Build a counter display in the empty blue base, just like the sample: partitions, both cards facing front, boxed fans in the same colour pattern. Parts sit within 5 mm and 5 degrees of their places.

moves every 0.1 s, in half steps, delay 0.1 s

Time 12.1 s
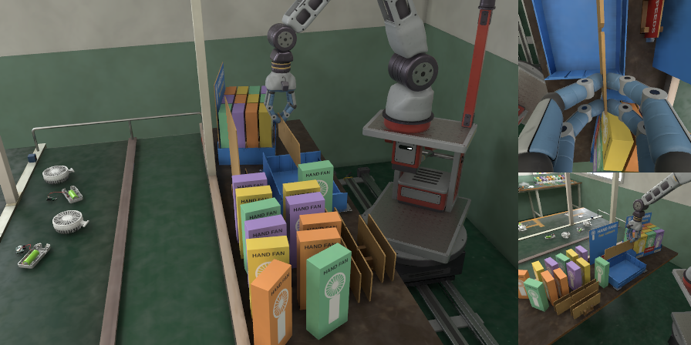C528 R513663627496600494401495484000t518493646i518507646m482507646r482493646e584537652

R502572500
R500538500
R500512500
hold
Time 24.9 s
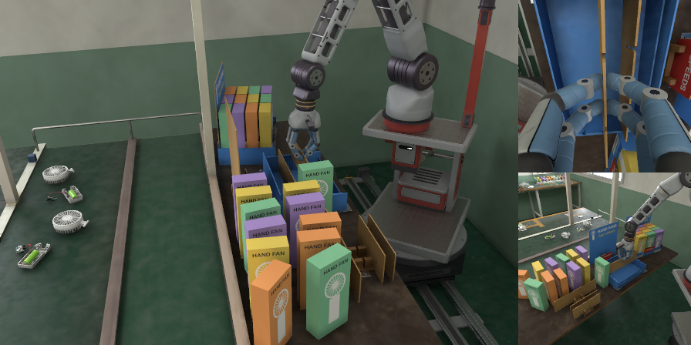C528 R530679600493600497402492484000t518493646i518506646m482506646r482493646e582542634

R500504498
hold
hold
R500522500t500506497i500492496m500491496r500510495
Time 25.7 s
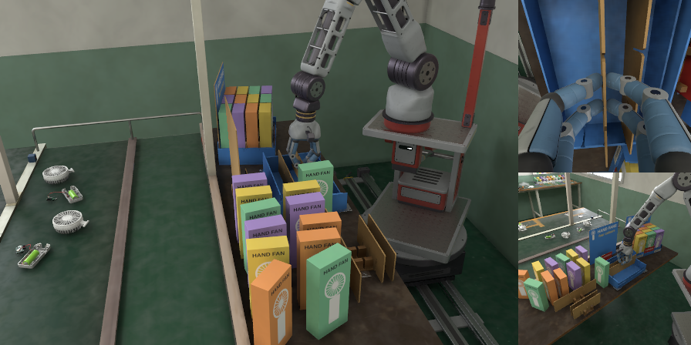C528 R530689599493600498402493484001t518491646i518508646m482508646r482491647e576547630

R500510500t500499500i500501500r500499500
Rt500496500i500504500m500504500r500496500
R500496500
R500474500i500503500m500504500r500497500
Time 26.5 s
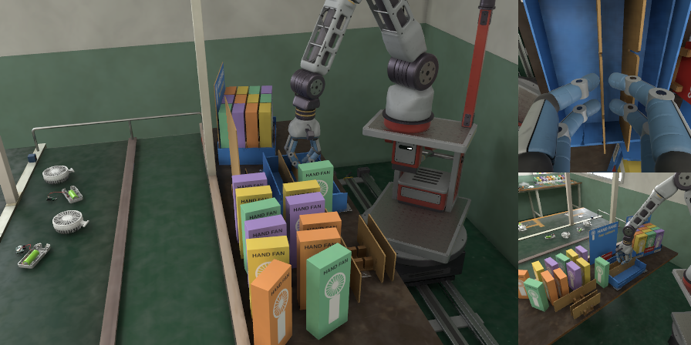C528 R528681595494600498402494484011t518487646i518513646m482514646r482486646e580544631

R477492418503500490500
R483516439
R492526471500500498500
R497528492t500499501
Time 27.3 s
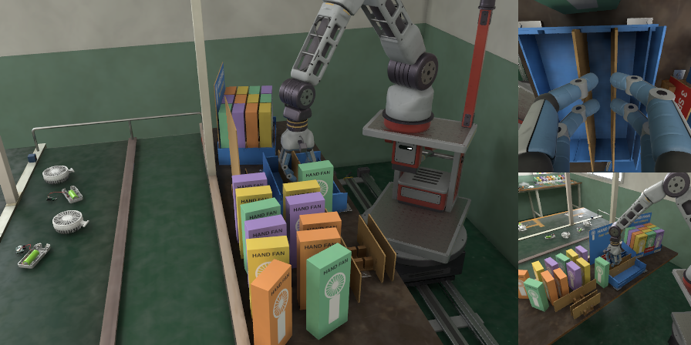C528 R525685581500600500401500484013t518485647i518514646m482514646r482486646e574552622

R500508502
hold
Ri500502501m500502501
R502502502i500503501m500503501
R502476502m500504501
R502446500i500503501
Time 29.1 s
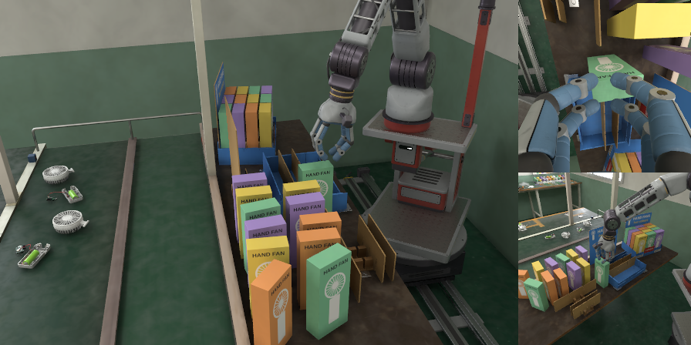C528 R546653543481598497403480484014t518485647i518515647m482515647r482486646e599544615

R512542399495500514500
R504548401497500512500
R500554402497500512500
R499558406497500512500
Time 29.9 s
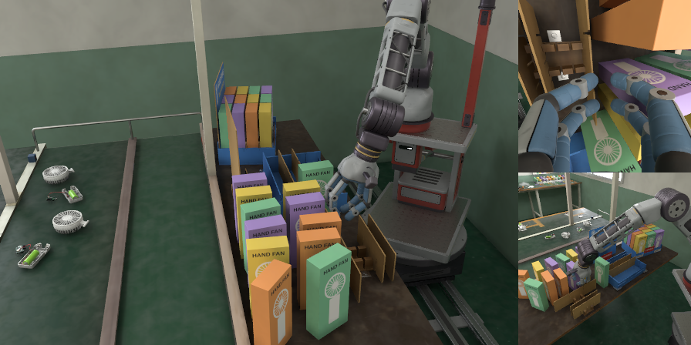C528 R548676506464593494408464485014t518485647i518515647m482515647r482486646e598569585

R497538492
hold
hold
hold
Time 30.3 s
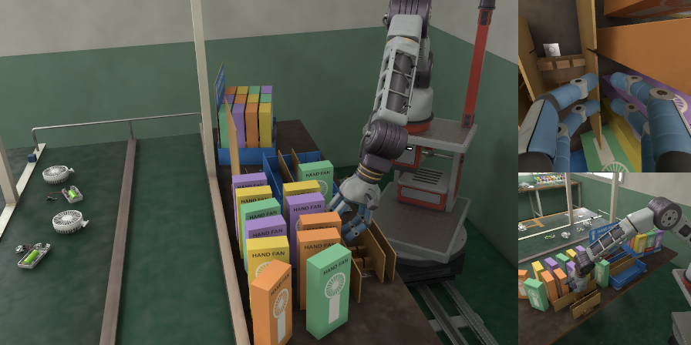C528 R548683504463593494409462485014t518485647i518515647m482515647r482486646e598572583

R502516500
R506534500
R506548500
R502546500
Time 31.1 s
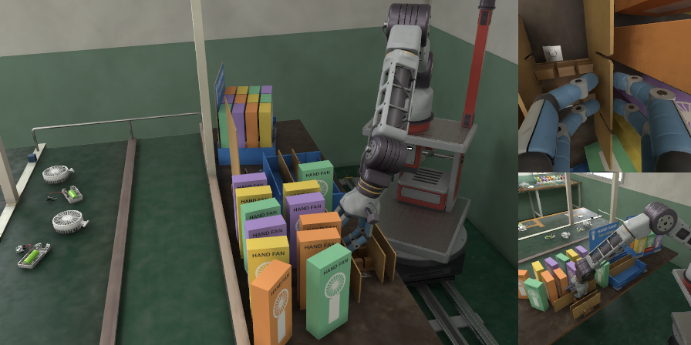C528 R548693504463593494409462485014t518485647i518515647m482515647r482486646e597577580

Rt500506500i500495500m500495500r500505500
Rt500506500i500495500m500495500
Rt500506500i500494500m500495500r500505500
Rt500506500i500494500m500495500r500505500
Rt500501499i500499499m500495500r500505500
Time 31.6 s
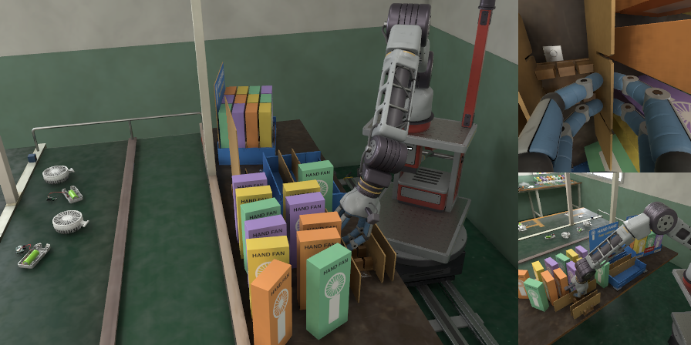C528 R548693504463593494409462485002t518492647i518510647m482510647r482491647e597577580

Rt500503498i500497498m500498499r500501499
Rt500508496i500489495m500491495r500508496
Rt500513494i500482492m500484491r500515492
Rt500516492i500478489m500480489r500519490
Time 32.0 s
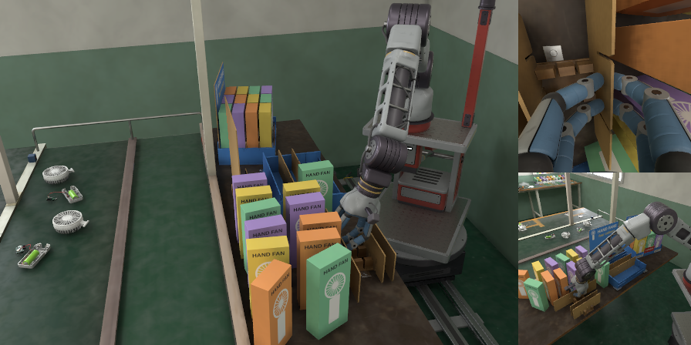C528 R548693504463593494409463485000t518493647i518509647m482508646r482492646e597577580

Rt500515493i500479490m500481490r500518491
Ri500480490
R498494502
R498468502
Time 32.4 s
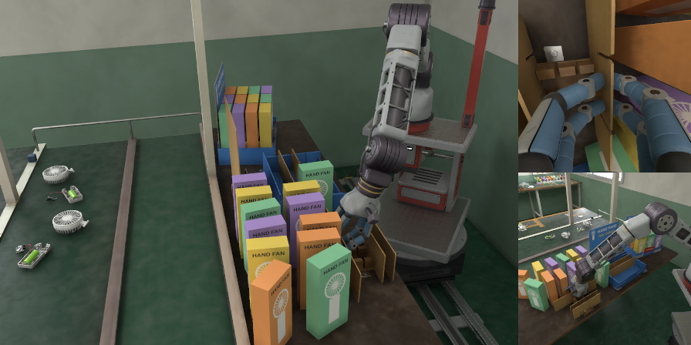C528 R548692504463593494408463485000t518494646i518508647m482508646r482494645e597577580

R500436500
R500406498
R500392500500500500500
R500384502
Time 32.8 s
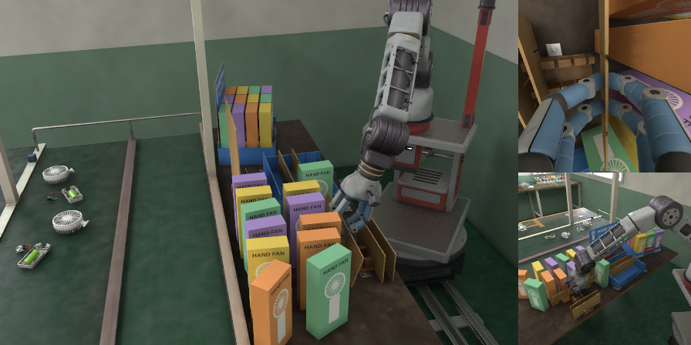C528 R548675504463593493409463485000t518494647i518507646m482507645r482493646e599568586

R500384502
R500386506
R501388516500500498500
R505400542500500496500
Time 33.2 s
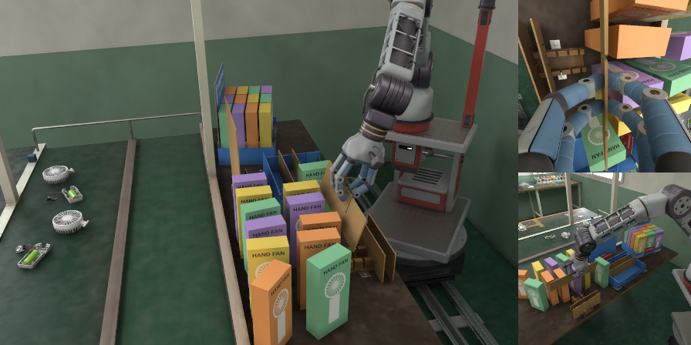C528 R549651505464593493408463485000t518494647i518507646m482507645r482493646e601558594

R511416567502500494500
R517444591501500492500
R518468605501500490500
R519480613501500490500m500483492
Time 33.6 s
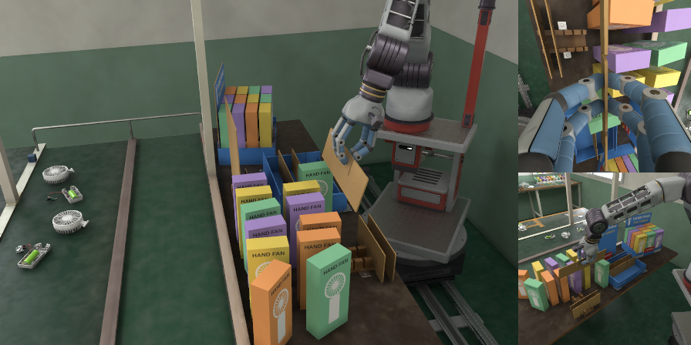C528 R552638523469595493407468484000t518494647i518507646m482507645r482493646e605545610

R519486615501502490500
R517490613501500490500
R509494614503500490500
R501498614503500488500
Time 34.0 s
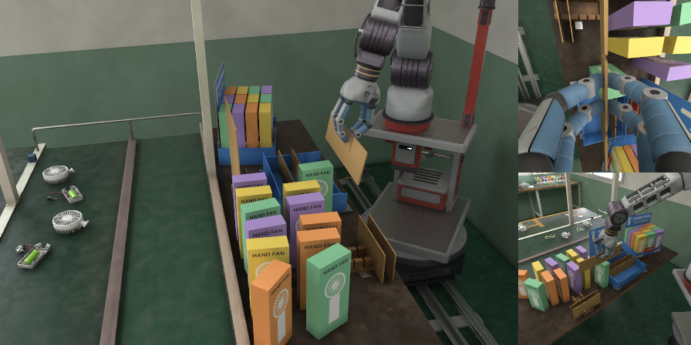C528 R555636546475597493405474484000t518494647i518507646m482507645r482493646e609535628

R493504615501500488500
R481510614501500490500
R475514612501500490500
R468518609501500490500
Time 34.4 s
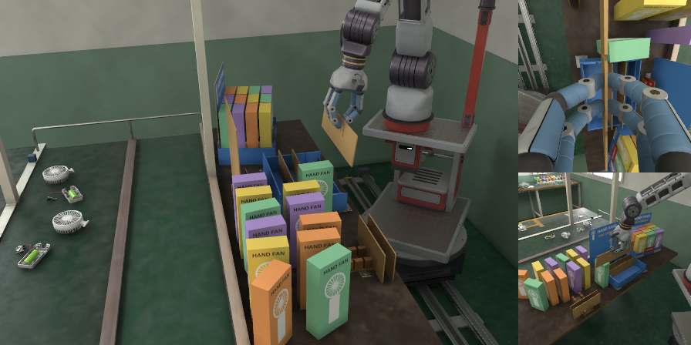C528 R551637570483598493403482484000t518494647i518507646m482507645r482493646e611530643

R466520607503500490500
R464528605503500490500
R468538599501500490500
R473562584501500492500
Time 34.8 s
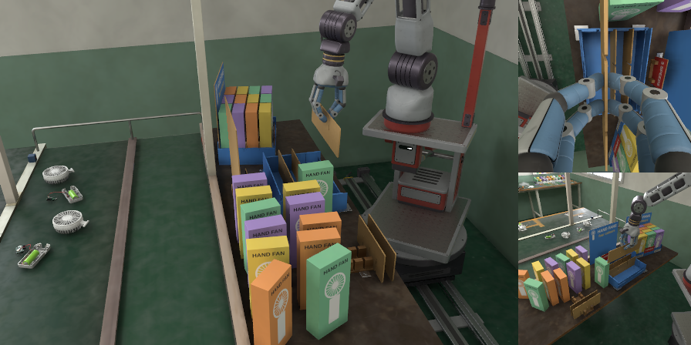C528 R544643592491599494402490484000t518494647i518507646m482507645r482493646e610529649

R479584564
R487602537502500498500
R495606516
R498596504
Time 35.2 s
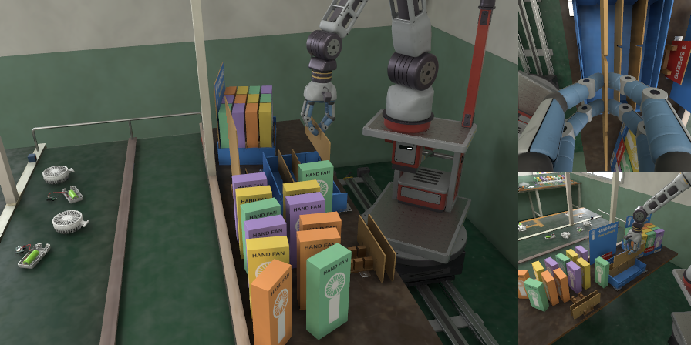C528 R541663601493600495402493484000t518494647i518507646m482507645r482493646e599532644

R500574502
R500540500
R502514500
hold
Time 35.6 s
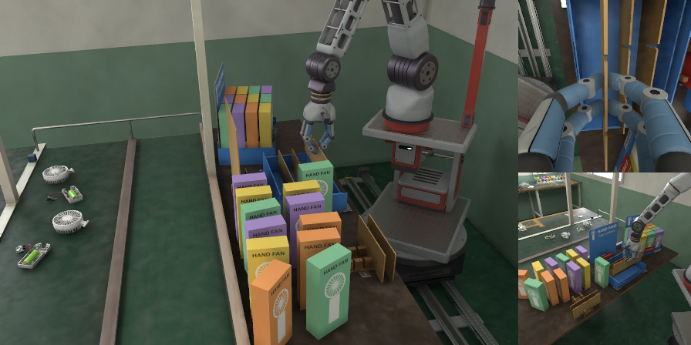C528 R541673602493600495402492484000t518494647i518507646m482507645r482493646e593536640

hold
R500502498498498498500
R498508498498498494500
R498514500498498496500
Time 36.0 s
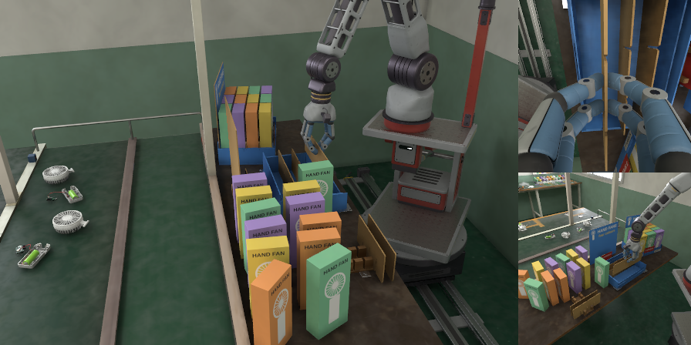C528 R541674601495600494402494483000t518494647i518507646m482507645r482493646e592536640

R500516500t500515492i500481491m500484493r500518490
R500514502
R498512504502500500500
R500510504
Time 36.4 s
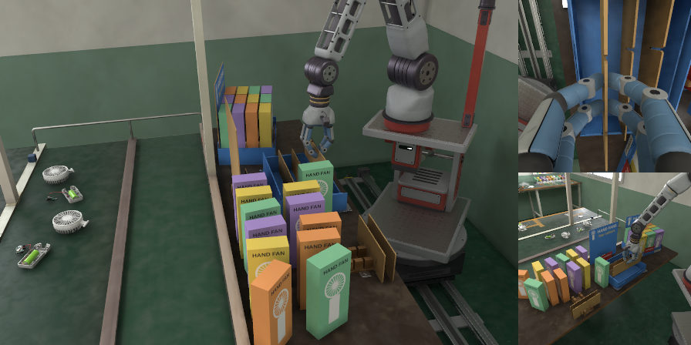C528 R541677602495600494402494482000t518494647i518507646m482507646r482493646e590537638

R500512500502500500500
R502512498504500500500
R500512496504500502500
R502516496504500502500
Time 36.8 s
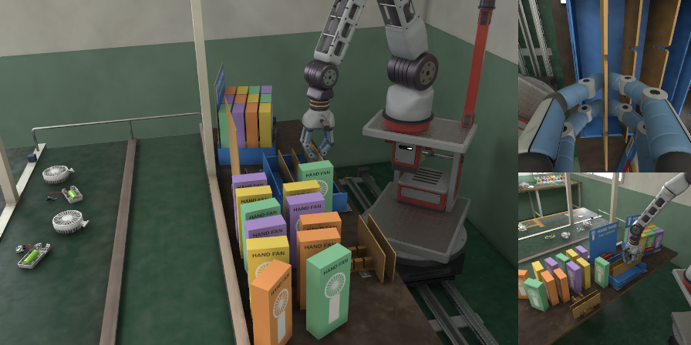C528 R541679602495600496402494482000t518494647i518507646m482507646r482493646e588538636

R502520496
R500514496502500500500
hold
R500500500
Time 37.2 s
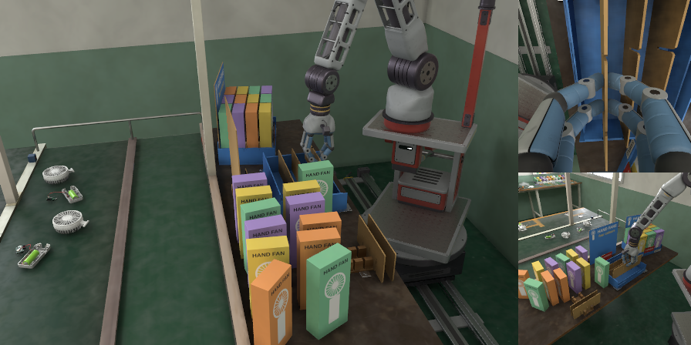C528 R541682601495600498402494482000t518494647i518507646m482507646r482493646e586540634

hold
R500504500t500512494i500486494m500488495r500514493
R500520500t500504498i500495498m500496498r500505498
R500540500t500499500i500501500m500501500r500499500
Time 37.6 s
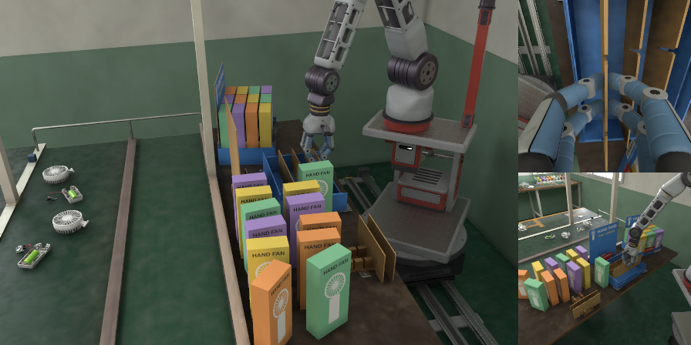C528 R541684601495600497402494482000t518494647i518508646m482507646r482493646e585541634

R500550500
R500546500
R500528500t500500499i500501500m500501500r500500499
Rt500497500i500503500m500503500r500497500
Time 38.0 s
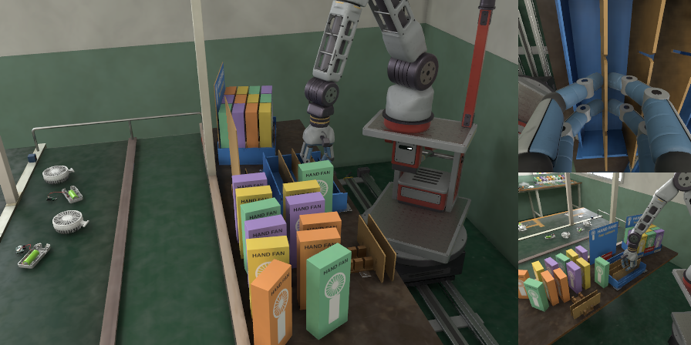C528 R541693601495600498402495482002t518492647i518509647m482509646r482491646e579545629

R500500500t500492500i500507500m500507500r500493500
R500496500i500506500r500492500
R502468500i500503500r500496500
R502436498i500501500
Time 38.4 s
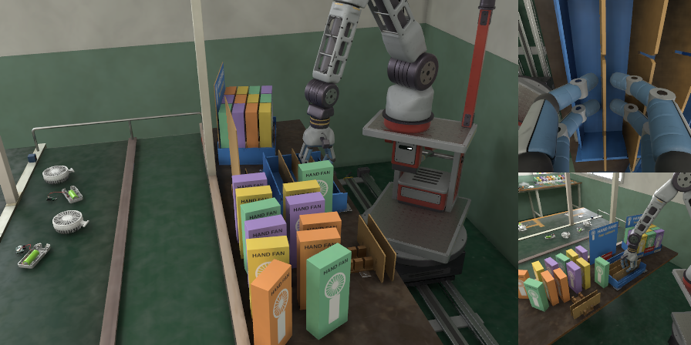C528 R541690601495600498402495482015t518484647i518515646m482515646r482484646e581544630

R505410484500500502500r500500501
R509402467500500504500
R520408442499500508500
R526426422499500510500t500501500
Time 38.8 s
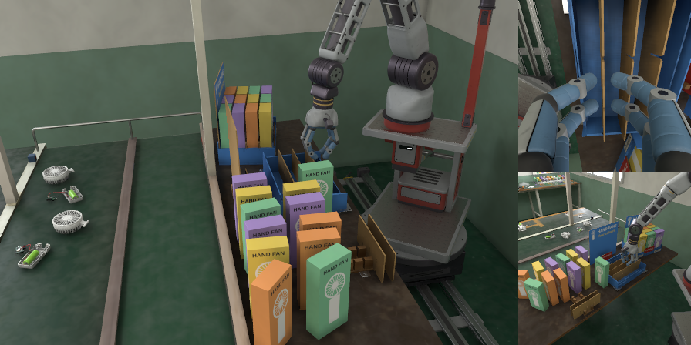C528 R543671594491600497402491482016t518484647i518515646m482516646r482484647e595536637

R533446405499500510500
R534458397499502512500
R536468393497502512500
R538472393497500512500
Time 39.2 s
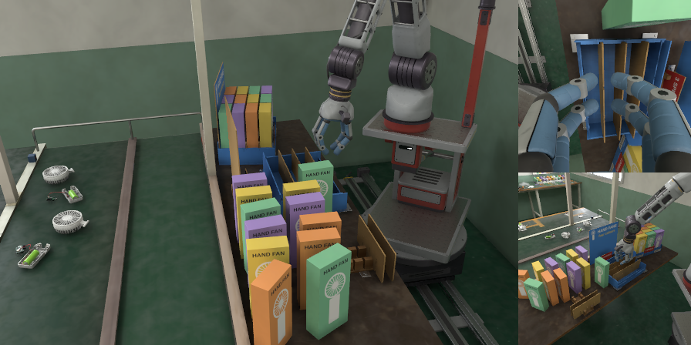C528 R550661574482598496403482483015t518485647i518515646m482516646r482484647e603535632

R538482393497500514500
R538492391497500514500
R536506391497500512500
R536516391497500512500
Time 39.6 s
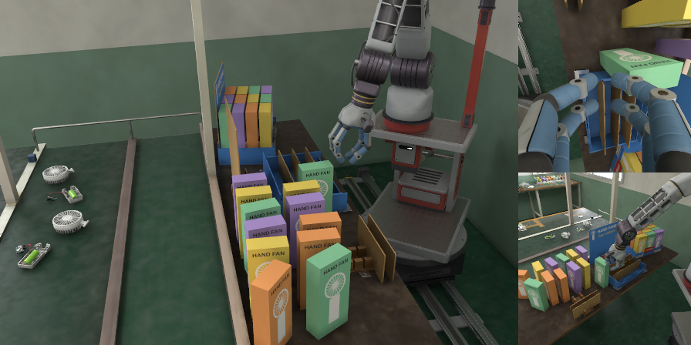C528 R558659551473596495405473484015t518485647i518515646m482516646r482484647e607538621

R536528393497500514500
R536536395497500514500
R536542397497500512500
R536546397497500512500
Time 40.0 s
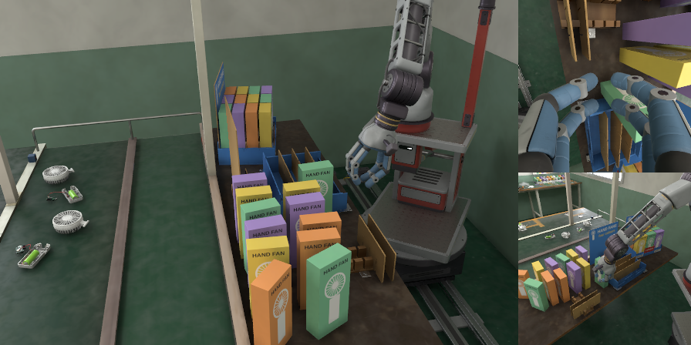C528 R566666529464593494408463484015t518485647i518515646m482516646r482484647e609548604

R534552401497500512500
R531558407497500512500
R523562432497500510500
R515560459
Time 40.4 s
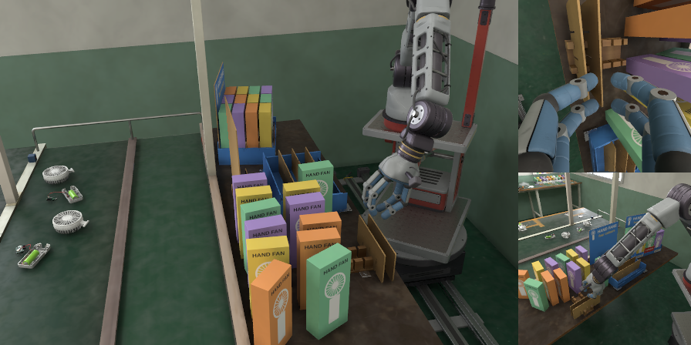C528 R572678510456590493412456485015t518485647i518515646m482516646r482484647e613561588

R507536481498500502500
hold
R500500500
hold
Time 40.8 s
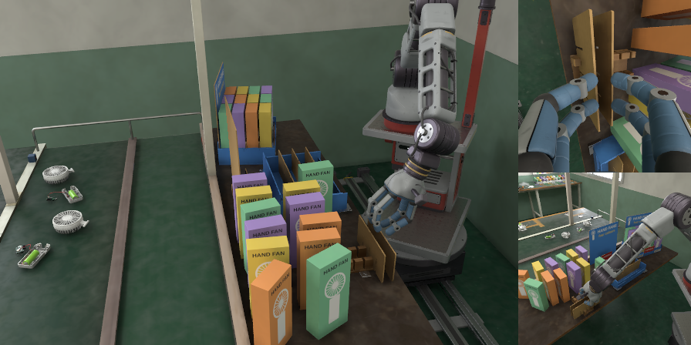C528 R573683508455589493412455486015t518485647i518515646m482516646r482484647e613565585

hold
hold
R502510500
R506520500
R506530500
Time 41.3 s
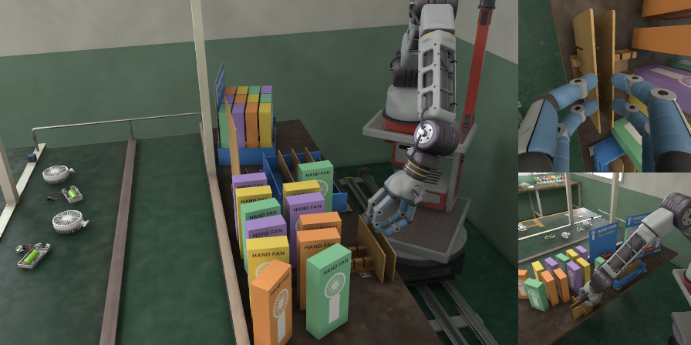C528 R574685508455589492412455486015t518485647i518515646m482516646r482484647e613566584

R502534502
R500538502
R500532500
R500520500
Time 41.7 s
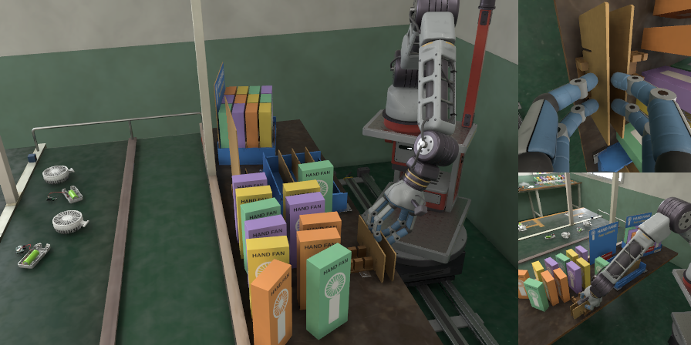C528 R574692508455589492412455486015t518485647i518515646m482516646r482484647e613570581

hold
Rm500500501
hold
Rt500502500i500499501r500502500
Rt500506500i500495500m500496500r500506500
Rm500495500
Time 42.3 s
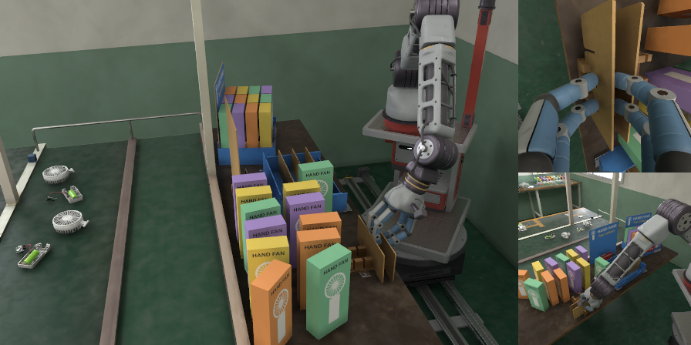C528 R574693508455589492412455486011t518487647i518514647m482515647r482486647e613570580

Rt500506500i500494500m500494500r500506500
Rt500506500i500495500m500494500r500506500
Rt500501500i500495500m500494500r500506500
Rt500504498i500495498m500495498r500505498
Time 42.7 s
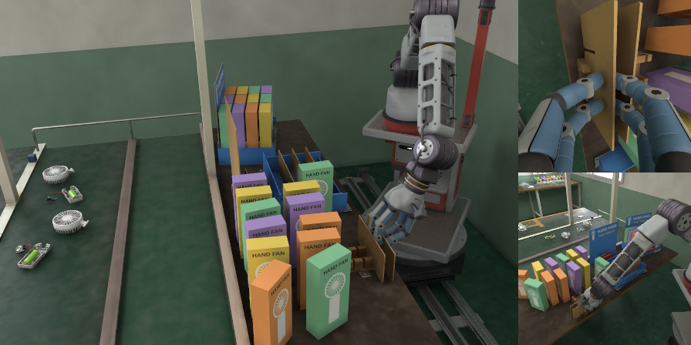C528 R574693508455589492412455486002t518492648i518510648m482510648r482492648e613570580

Rt500509495i500487494m500488494r500511494
R500502500t500514493i500481490m500481490r500518490
Rt500514492i500480489m500480489r500519489
Rt500514493r500518490
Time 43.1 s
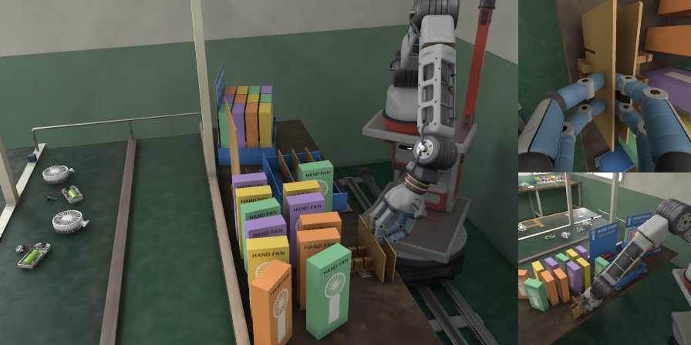C528 R574693508455589492412455486000t518493646i518508646m482508647r482493646e613570580

Rt500513494i500481490m500481490
R498494500r500518491
R498468500
R500438500
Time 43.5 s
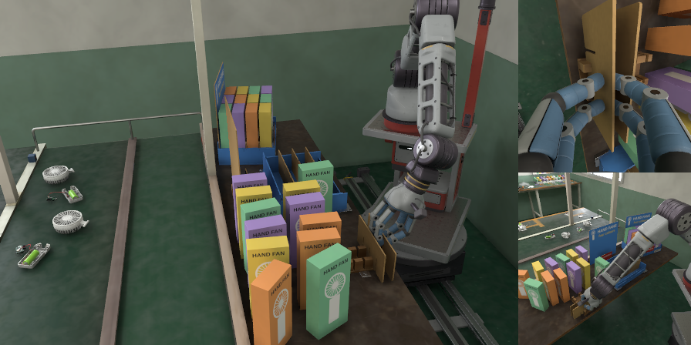C528 R574691508456589492412455486000t518493646i518508646m482508646r482493646e613569581

R500412500
R498398502500498500500
R495390514502494500500i500483492m500484492
R494394529502490500500
